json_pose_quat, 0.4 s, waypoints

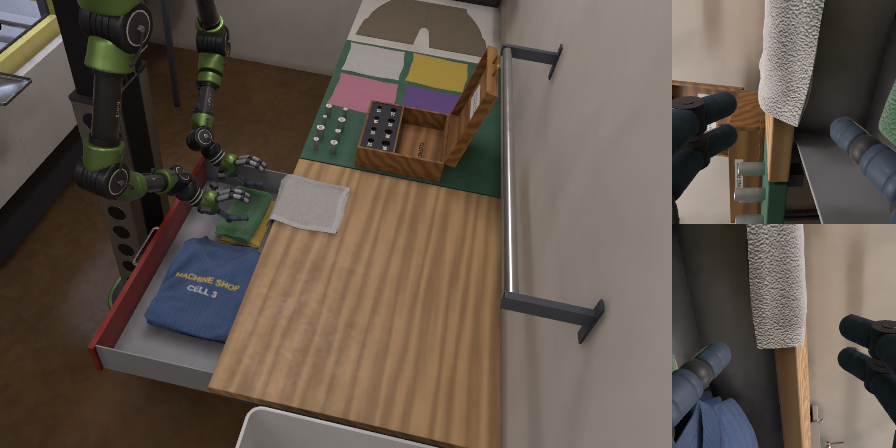R 314 -72 819, 98 18 -10, 10 1 99, 69, tips 0 -44 146, 12 43 147, -12 43 147. L 313 95 820, 99 -6 -10, -10 1 -100, 60, tips 0 39 146, 12 -38 147, -12 -38 147. Base. Camera 780 -1331 2128, -9 70 -71, 97 22 9
{"right": {"position": [0.314, -0.072, 0.819], "rotation": [0.429, 0.477, 0.568, 0.515], "gripper": 0.069, "thumb": [0.000, -0.044, 0.146], "index": [0.012, 0.043, 0.147], "middle": [-0.012, 0.043, 0.147]}, "left": {"position": [0.313, 0.095, 0.820], "rotation": [0.461, -0.507, 0.541, -0.488], "gripper": 0.060, "thumb": [0.000, 0.039, 0.146], "index": [0.012, -0.038, 0.147], "middle": [-0.012, -0.038, 0.147]}, "base": [0.000, 0.000, 0.000]}

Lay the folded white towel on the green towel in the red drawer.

{"right": {"position": [0.365, -0.067, 0.807], "rotation": [0.436, 0.459, 0.563, 0.531], "gripper": 0.077, "thumb": [0.000, -0.048, 0.146], "index": [0.012, 0.046, 0.147], "middle": [-0.012, 0.046, 0.147]}, "left": {"position": [0.361, 0.102, 0.810], "rotation": [0.472, -0.497, 0.528, -0.502], "thumb": [0.000, 0.039, 0.145]}}
